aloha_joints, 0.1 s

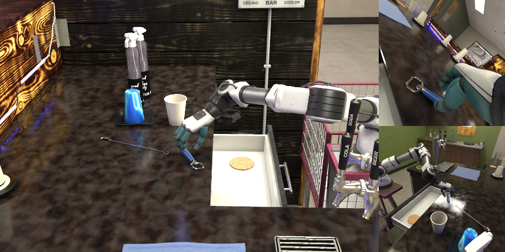R joints 38 66 -82 106 -59 -69 79, 365 -779 197, 0 -26 -96, 52 -82 23, 38, tips 15 20 124, 21 74 126, 4 73 125, -12 75 122. Camera 1814 -665 1006, -89 -7 -45, -6 100 -3
[0.665, 1.152, -1.436, 1.858, -1.023, -1.211, 1.378, 0.40, 0.015, 0.020, 0.124, 0.021, 0.074, 0.126, 0.004, 0.073, 0.125, -0.012, 0.075, 0.122]

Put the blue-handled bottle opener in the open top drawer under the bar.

[0.669, 1.157, -1.427, 1.858, -1.015, -1.209, 1.372, 0.39, 0.015, 0.020, 0.124, 0.021, 0.073, 0.125, 0.004, 0.073, 0.125, -0.012, 0.075, 0.122]
